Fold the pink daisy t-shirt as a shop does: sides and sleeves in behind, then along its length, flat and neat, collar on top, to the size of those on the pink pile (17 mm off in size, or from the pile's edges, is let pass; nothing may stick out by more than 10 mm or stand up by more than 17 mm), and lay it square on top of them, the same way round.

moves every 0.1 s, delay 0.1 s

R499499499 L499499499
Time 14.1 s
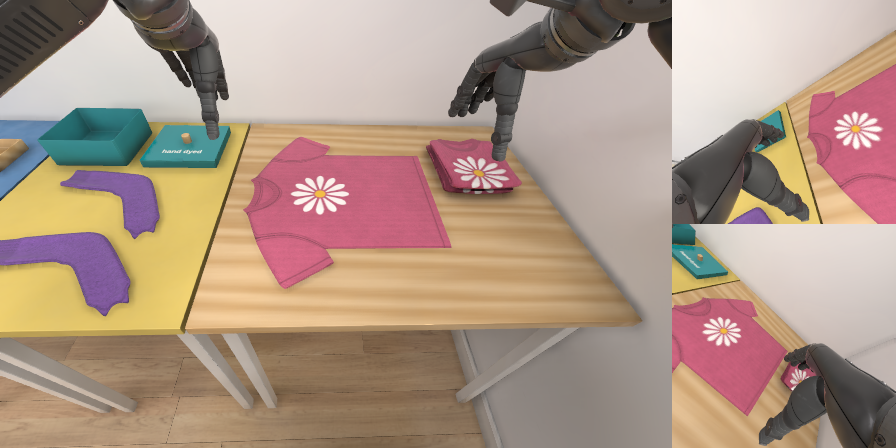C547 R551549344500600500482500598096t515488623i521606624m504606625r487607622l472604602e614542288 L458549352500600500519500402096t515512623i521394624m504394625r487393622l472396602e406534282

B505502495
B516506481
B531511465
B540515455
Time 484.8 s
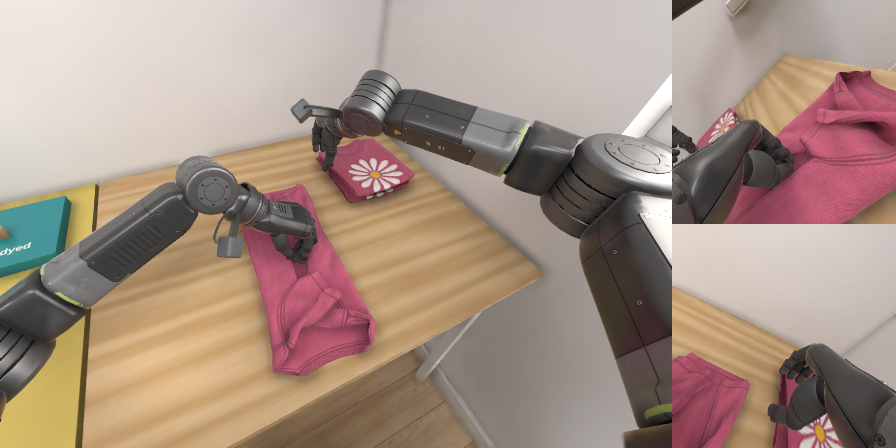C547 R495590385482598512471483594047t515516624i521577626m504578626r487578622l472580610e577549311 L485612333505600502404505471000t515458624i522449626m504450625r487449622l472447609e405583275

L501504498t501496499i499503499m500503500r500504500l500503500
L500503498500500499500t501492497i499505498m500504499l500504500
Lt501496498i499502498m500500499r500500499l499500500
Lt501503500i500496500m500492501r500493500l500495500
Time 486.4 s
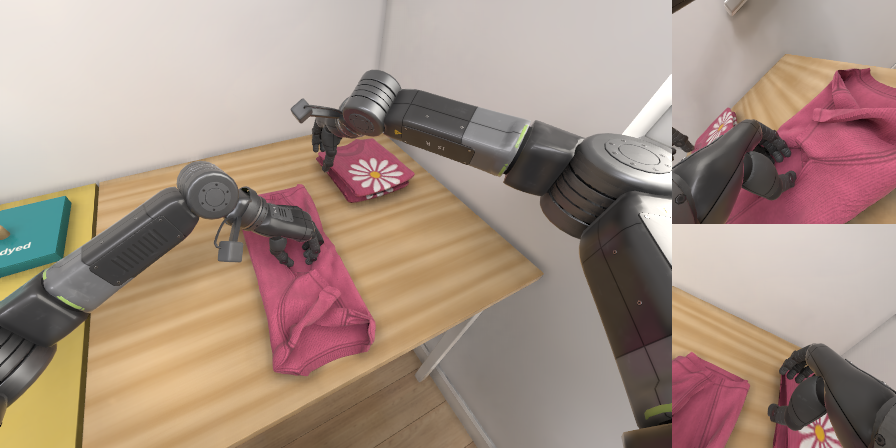C547 R495590385482598512471483594047t515516624i521577626m504578626r487578622l472580610e577549311 L485614333506600502404506471021t515471624i521435625m504435625r487434621l473432609e405585275

hold
Li500499500
hold
Lt500503500i500498500m500498500r500497500l500498500
Lt500506500i500495500m500495500r500495500l500495500
Lr500495500
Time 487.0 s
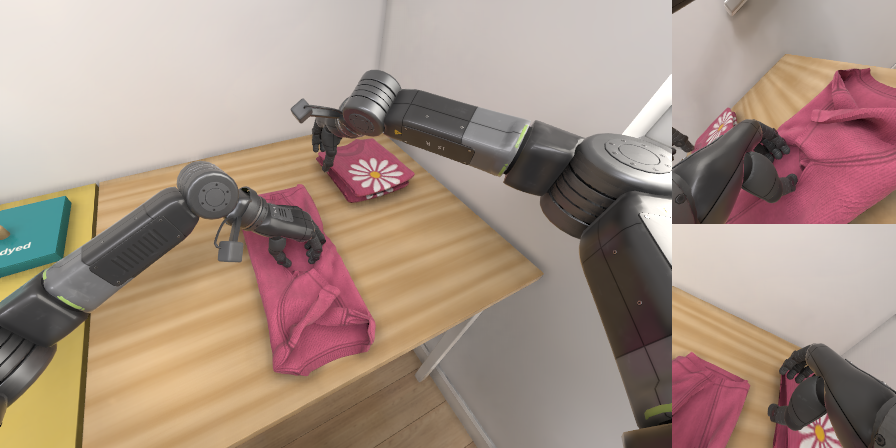C547 R495590385482598512471483594047t515516624i521577626m504578626r487578622l472580610e577549311 L485614333506600502404506471031t515476624i521430625m504430625r487429621l473427609e405585275

hold
Lt500503500i500498500m500498500r500498500l500498500
Lt501505500i500496500m500496500r500496500l500496500
hold
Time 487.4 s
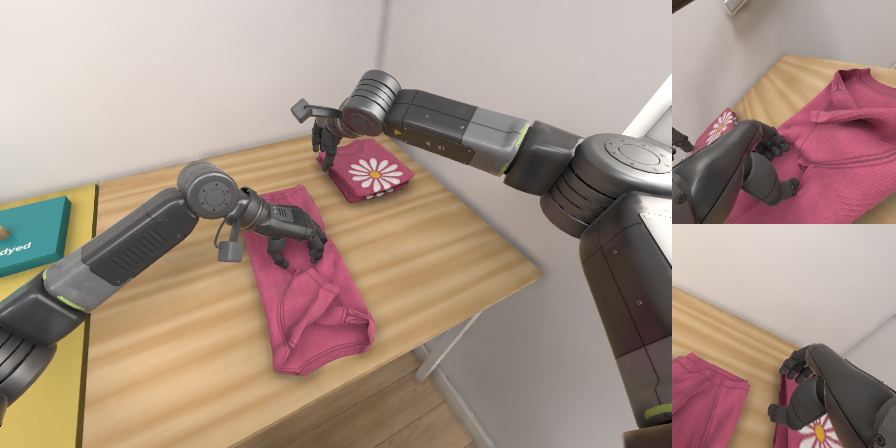C547 R495590385482598512471483594047t515516624i521577626m504578626r487578622l472580610e577549311 L485614333506600502404506471042t514482624i521425625m504424625r487424621l473422609e405585275

hold
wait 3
L500499502500499501500t500502500i500498500m500498500r500498500l500498500
L499499505t500503500i500497500m500497500l500497500
L498499509t500504500i500496500m500497500r500497500l500497500
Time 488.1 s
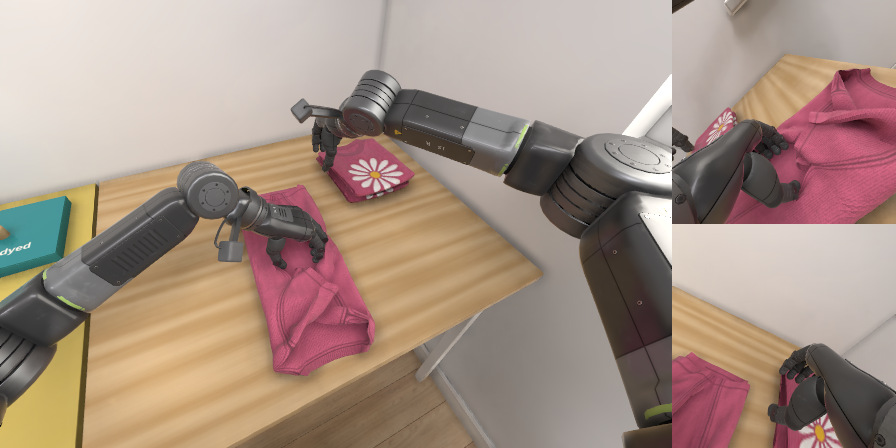C547 R495590385482598512471483594047t515516624i521577626m504578626r487578622l472580610e577549311 L485614333505600502405506471049t515485624i521421625m504421625r487420621l473418609e405584275

L497499510499499501500t500502500i500498500
L497499511t500503500i500497500m500497500r500497500l500497500
L497499511500498501500l500498500
L496499513t500503500i500497500m500497500r500497500l500498500
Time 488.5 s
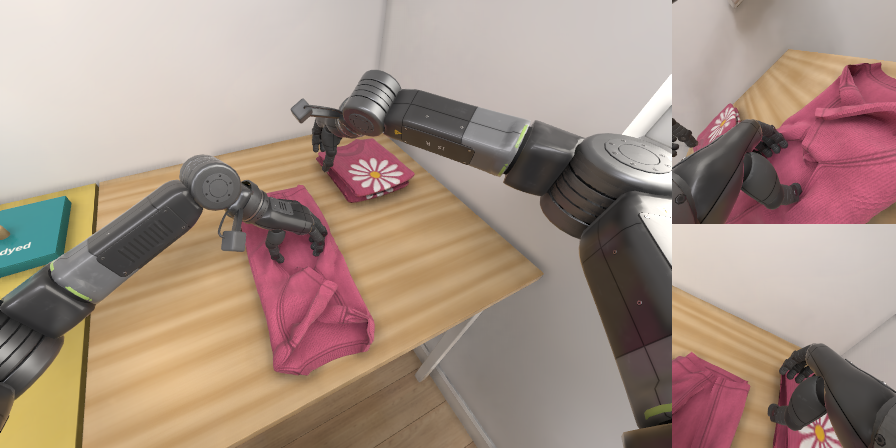C547 R495590385482598512472483594047t515516624i521577626m504578626r487578622l472580610e577549311 L484614337504600501405504470056t515489624i521418625m504418625r487417621l473415609e407583277

L495498514500498501500l500499500
L495498514500498501500t500503500i500497500m500497500r500497500
L495499515500497501500i500498500m500498500l500498500
L495499515500497501500t500503500i500497500m500497500r500497500l501499500
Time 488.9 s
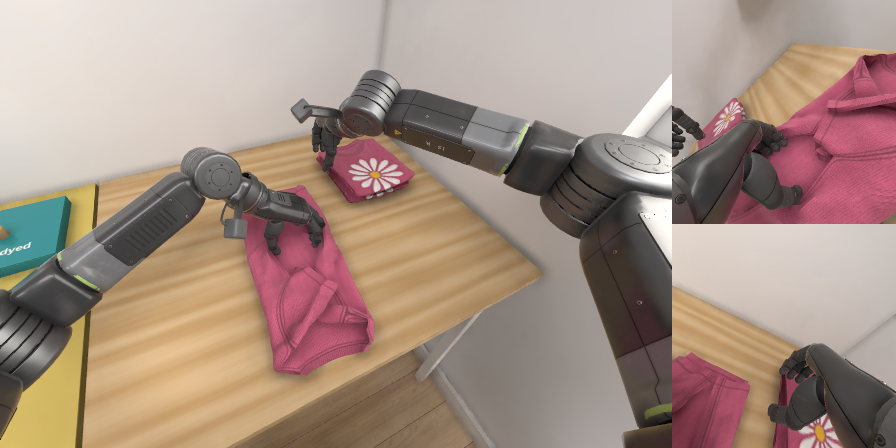C547 R495590385482598512471483594047t515516624i521577626m504578626r487578622l472580610e577549311 L483614343503600500406503467062t515491624i521415625m504415625r487414621l472412609e410582279

L495499515500497501500l500498500
L495498514500497501500e505492506
L495499513500497501500
L495499513500497500500
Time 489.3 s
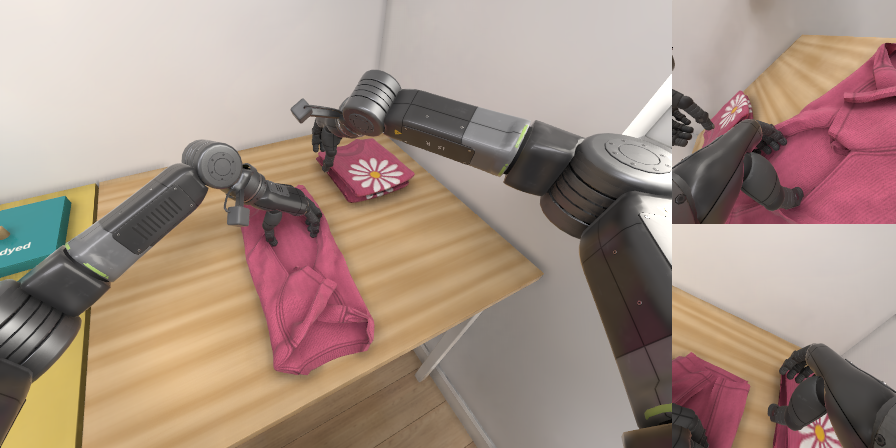C547 R495590385482598512471483594047t515516624i521577626m504578626r487578622l472580610e577548311 L481614349502600500407501463067t516494624i521412625m504412625r487411621l473411609e412580281

L495499512500497500500
L495498511
L496498509500498501500
L497499508501498501500
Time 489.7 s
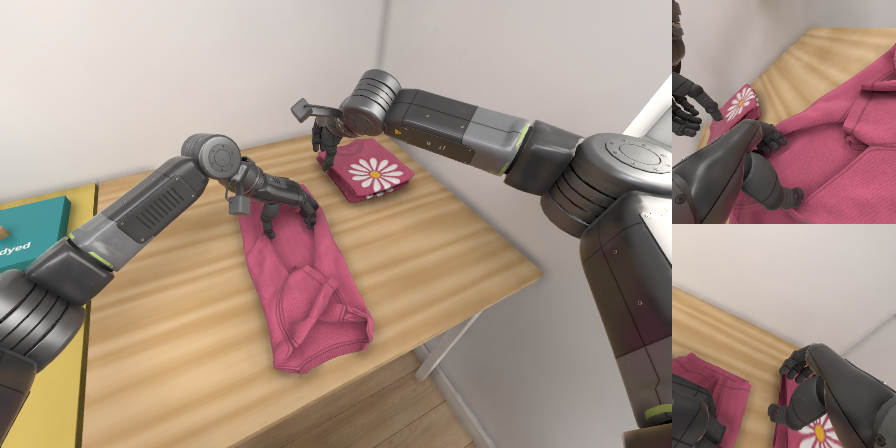C547 R495590385482598512472483594047t515516624i521577626m504578626r487578622l472580610e577548311 L479614354501600500408501460067t516494624i521412625m504412625r487411621l473411609e414578282

L497499506501498500500
L497499504
L498499501500499500500
hold
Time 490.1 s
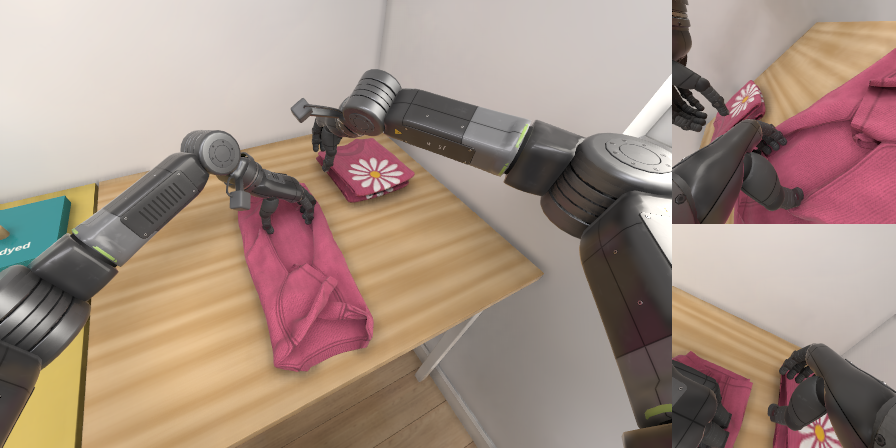C547 R495590385482598512471483594047t515516624i521577626m504578626r487578622l472580610e577548311 L478614357501600500409501458067t516494624i521412625m504412625r487411621l473411609e415577283

L500499499
hold
hold
L499498499502500497500
L498496500503500494500
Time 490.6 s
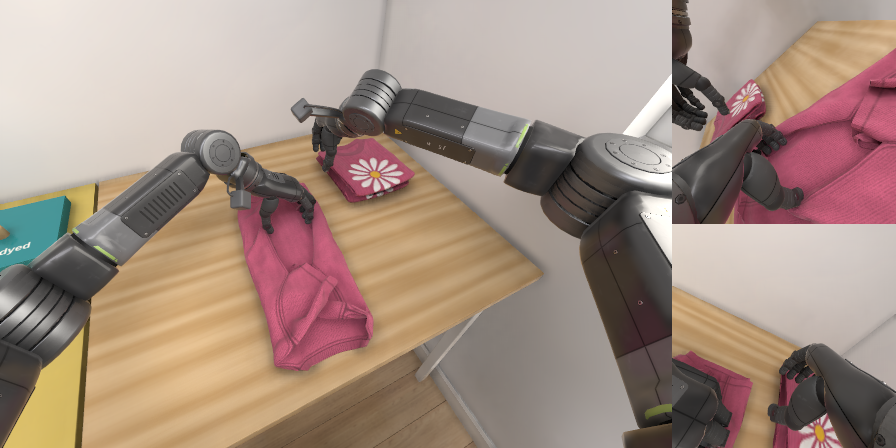C547 R495590385482598512472483594047t515516624i521577626m504578626r487578622l472580610e577548311 L478614357501600500409501458067t515494624i521412625m504412625r487411621l473411609e415577283

L496496501504499491500
L495495504504498491500t499498500i500502500m500502500r500502500l500500499
L494497506504498492500t500493500i500503500r500506500l500504500
L493497508503498494500t500487500i500506500m500503500l500503500
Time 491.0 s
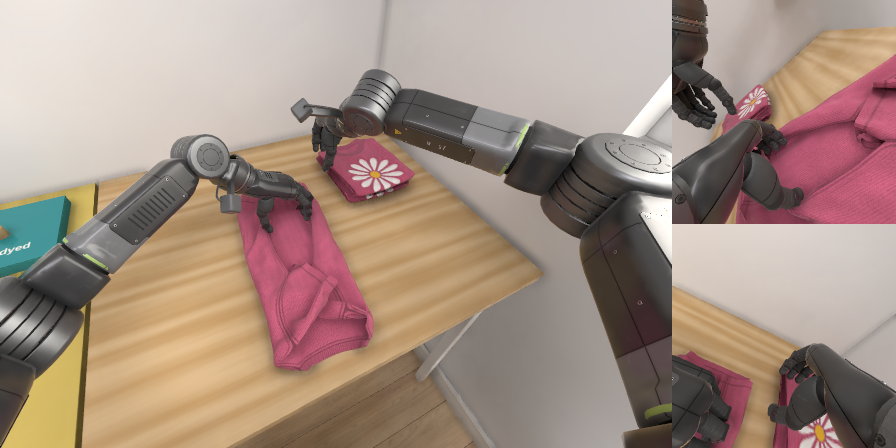C547 R495590385482598512471483594047t515516624i521577626m504578626r487578622l472580610e577548311 L477613358510599505411511457067t515494624i521412625m504412625r487412621l473412610e412580281

L492498510502497496500t501478498i500511500m500506500r500505500l499502499
L492498512502495497500t501475496i499514499m500509499r500504500l499501498
L492498513502495498500t499507500i500499500m500503500r500501500l500503499
L494499510501496498500t499516502i500494500r500499500l500497499
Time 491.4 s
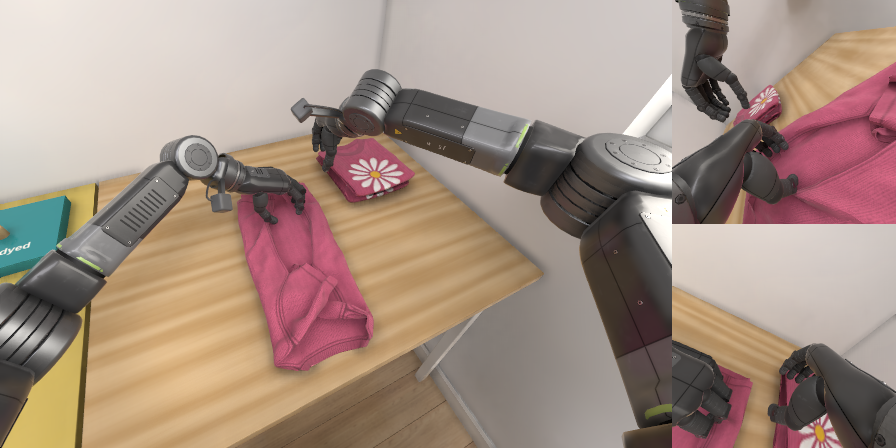C547 R495590385482598512472483594047t515516624i521577626m504578626r487578622l472580610e577548311 L474612362516598509413518454036t516472623i521424625m504419625r487418621l473418610e412581280

L497498505
L499499501i500498500
hold
hold
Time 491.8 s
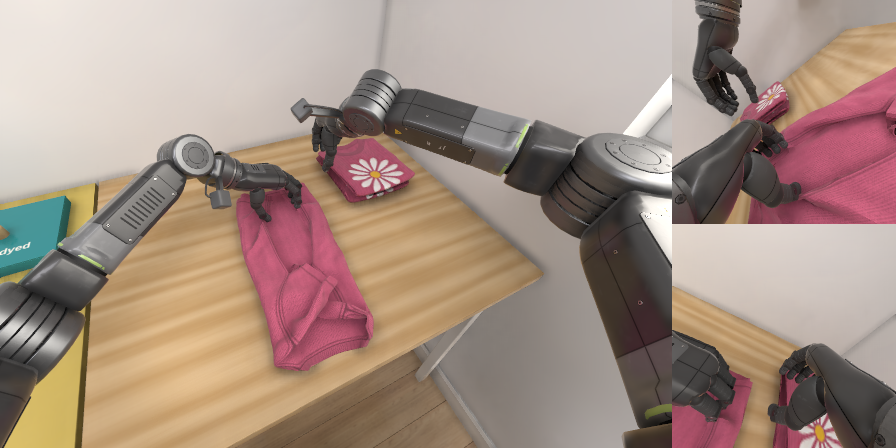C547 R495590385482598512471483594047t515516624i521577626m504578626r487578622l472580610e577548311 L473612365518598510415520451054t515488625i521418625m504419625r487418621l473416609e413581280

hold
L497499504501498499500t500499500i500501500r500501500l500501500
L494499510501496499500
L492499514501494498500
L494498514501495498500
L494498514502495498500t500501500
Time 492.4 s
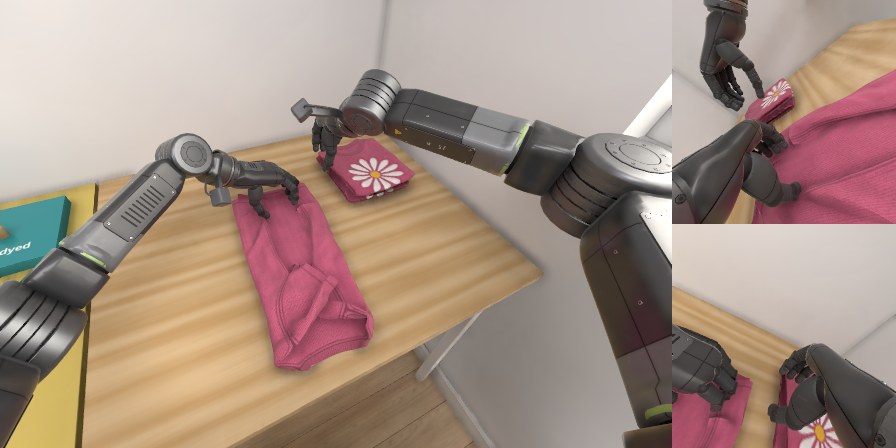C547 R495590385482598512471483594047t515516624i521577626m504578626r487578622l472580610e577548311 L471612368518598511417522448053t515487624i521419625m504419625r487418621l473417609e414581281

L495498515502495499500
L494498514501494500500
L495498513500495500500
L495499512500495500500
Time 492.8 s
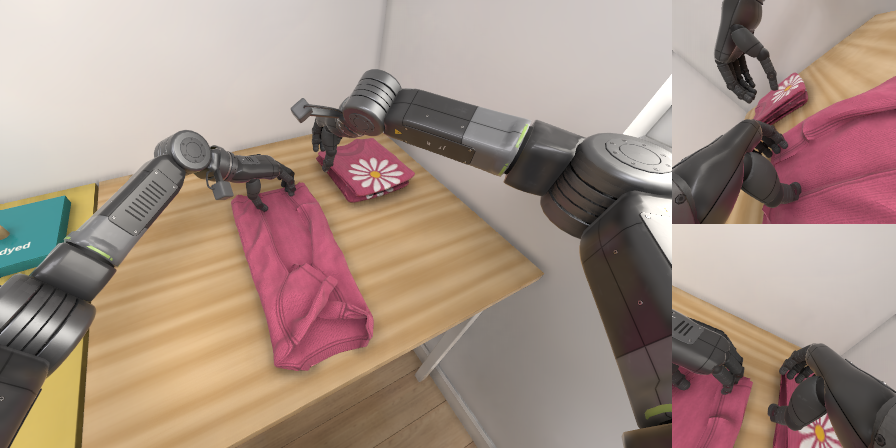C547 R495590385482598512472483594047t515516624i521577626m504578626r487578622l472580610e577548311 L469612375519597514422524442053t515487624i521419625m504419625r487418621l473417609e416580283

L494499511500496500500
L494499508500496500500
L495498506501497500500
hold
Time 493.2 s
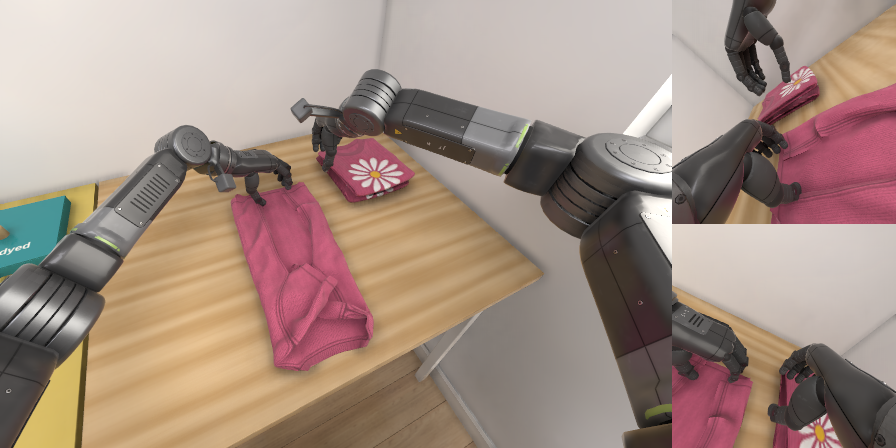C547 R495590385482598512471483594047t515516624i521577626m504578626r487578622l472580610e577548311 L467612379519597515426524438053t515487624i521419625m504419625r487418621l473417609e419578284

hold
hold
L498494499499498501500
L496489499499496501500
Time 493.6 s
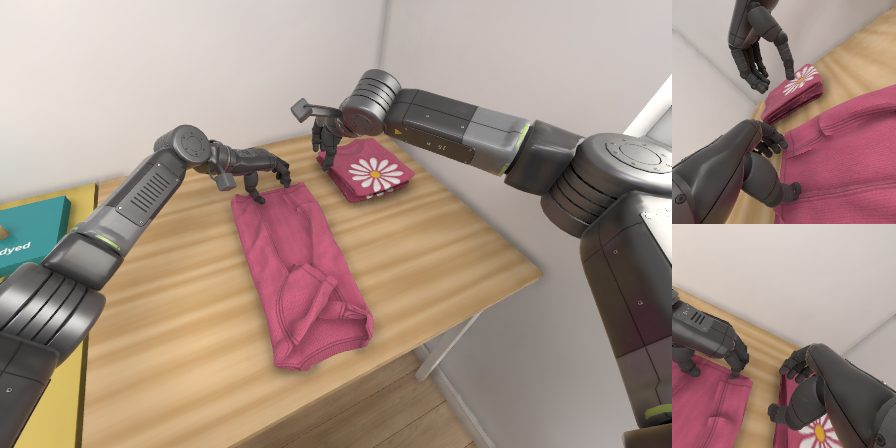C547 R495590385482598512471483594047t515516624i521577626m504578626r487578622l472580610e577548311 L466612380518597516427524437053t515487624i521419625m504419625r487418621l473417609e419577284

L495484500499495501500
L495485499499494501500t500498500i500502500m500502500r500502500l500501500
L495486499498493502500t500494500i500503500m500501500r500506500l500505500
L494490499498491502500t500498500i500502500m500502500r500502500l500502500
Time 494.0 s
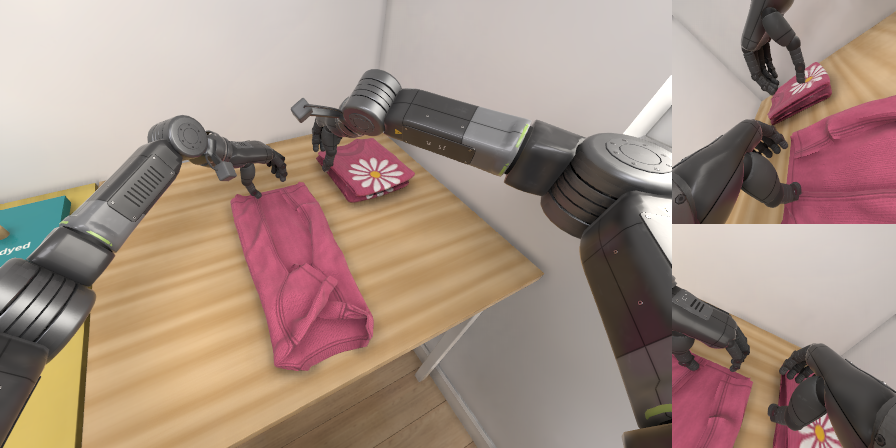C547 R495590385482598512471483594047t515516624i521577626m504578626r487578622l472580610e577548311 L464607381516598516431522431052t515487625i521420625m504420625r487420622l473417609e417575284

L492492499497490502500t500497500i500502500r500504500l500505500
L492493499497488502500t500490499i500506500m500504500l500502500
L492492499497487502500t500498500i500503500m500504500
L492494498497486502500t500495499i500503500m500502500r500503500l500502500e494492500
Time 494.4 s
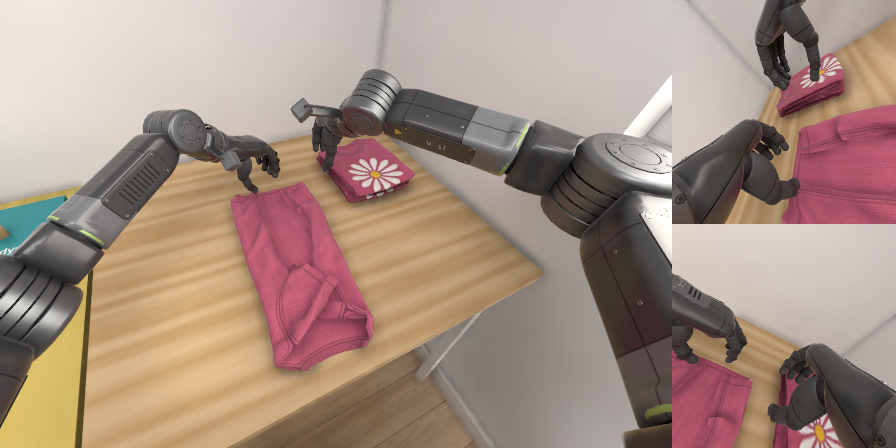C547 R495590385482598512472484594047t515516624i521577626m504578626r487578622l472580610e577548311 L461604381511598514441517421040t515479624i521425625m504422625r487424622l473422609e415573284

L491494498497485502500t500501500i500502500m500502500
L491495498496484503500t500498500m500501500r500503500l500504500
L491496499496484502500t500491499i500505499m500503500r500502500
L491497499496483502500t500499500i500502500m500504500
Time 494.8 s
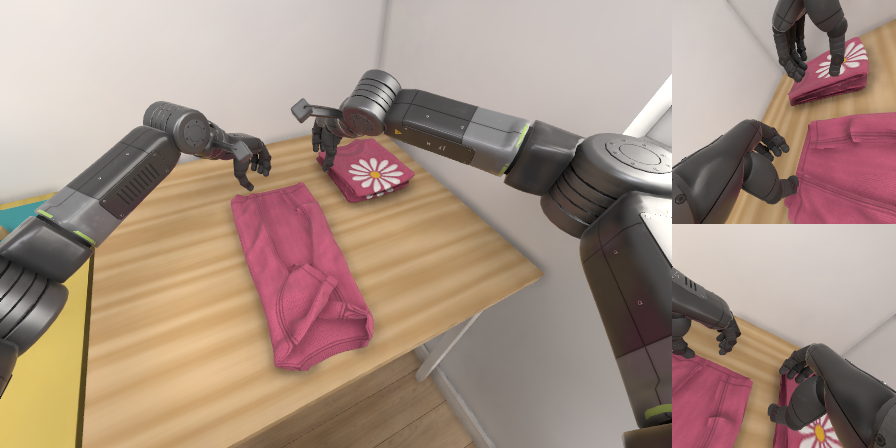C547 R495590385482598512471483594047t515516624i521577626m504578626r487578622l472580610e577548311 L457603380505599510458512410037t515478624i521427625m504425625r487427622l473425609e412571284

L491498499496483502500t500494499i500504500m500502500
L492498499496484502500t500504500i500500501m500502500
L492499498495484501500t500503501
L492502498495484501500
